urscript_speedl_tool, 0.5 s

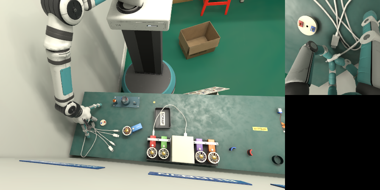R -431 860 217, -1 100 0, -97 -1 26, 10, tips 0 -12 132, 99 -32 141, 8 11 131, -8 11 132, -99 -32 140. Base. Camera 1681, -12 92 38, 99 13 0

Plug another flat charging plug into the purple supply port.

speedl(in_tool([0.002, 0.000, -0.010, 0.00, 0.00, -0.01]), a=5)
rq_move(255)
set_thumb([0.000, 0.000, 0.000])
set_index([-0.004, 0.002, 0.002])
set_middle([0.000, 0.000, 0.000])
set_ring([0.000, 0.000, 0.000])
set_little([0.014, 0.003, 0.007])
set_base([0.000, 0.000, 0.000])
